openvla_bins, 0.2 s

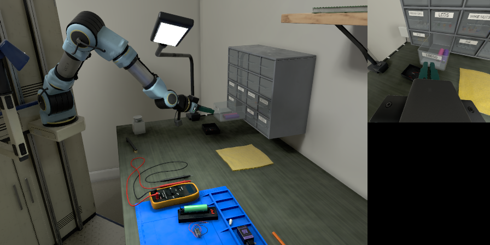R 117 -52 1190, 76 15 64, 55 39 -74, 5. Camera 541, -4 -93 -37

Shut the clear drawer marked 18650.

150 125 134 128 128 128 24
